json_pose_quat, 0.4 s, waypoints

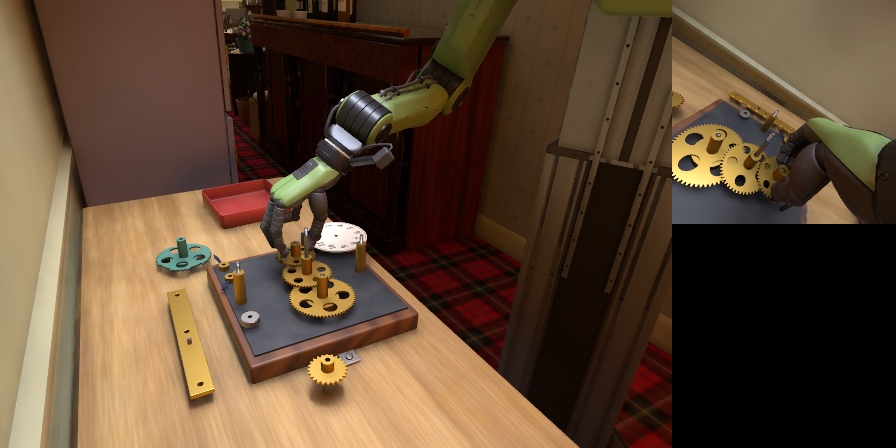R 420 -336 81, 7 -3 -100, 88 -47 7, 27, tips 14 26 124, 24 68 125, 6 68 126, -10 40 63. Base. Camera 848 125 430, -67 -59 -44, -66 75 1
{"arm": {"position": [0.420, -0.336, 0.081], "rotation": [0.029, 0.856, 0.516, 0.023], "gripper": 0.027, "thumb": [0.014, 0.026, 0.124], "index": [0.024, 0.068, 0.125], "middle": [0.006, 0.068, 0.126], "ring": [-0.010, 0.040, 0.063]}, "base": [0.000, 0.000, 0.000]}

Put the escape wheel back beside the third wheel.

{"arm": {"position": [0.420, -0.336, 0.085], "rotation": [0.029, 0.857, 0.514, 0.023], "gripper": 0.028, "thumb": [0.015, 0.025, 0.124], "index": [0.024, 0.069, 0.125], "middle": [0.006, 0.069, 0.125], "ring": [-0.010, 0.041, 0.065]}}
